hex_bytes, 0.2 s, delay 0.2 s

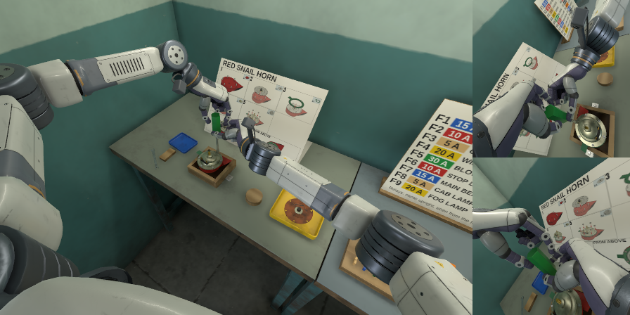R -62 481 556, -88 31 36, 38 0 93, 10, tips 15 29 124, 16 65 125, 7 44 69, -9 40 61, -21 40 55. L -60 439 559, 0 100 0, -99 0 -17, 24, tips 15 -19 124, 15 -75 126, 6 -43 74, -10 -40 66, -22 -40 58. Base. Head 24 48. Camera 645, 0 74 67, 100 0 0

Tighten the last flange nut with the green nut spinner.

7FD80180E800800800FFF8008008008008008008018017E17F480C7EA7FF8077F37F88088017FA801490BF6800800800800800800800800800800800800800800800800800800800800
